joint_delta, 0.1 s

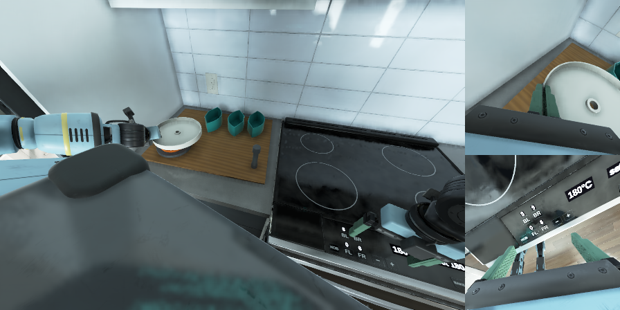R joints 70 45 -60 120 76 -107 68, 380 -207 1015, 0 0 -100, 0 -100 0, 110. L joints 62 101 -79 121 20 -59 -78, 369 635 1021, 56 60 -58, 73 -68 1, 4. Torso joints 510. Base. Head 32 45. Camera 93 43 1437, 60 37 -71, 53 -85 0

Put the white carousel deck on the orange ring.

R501501500500500500500500 L508525473473491542518496 B500500500 E499500
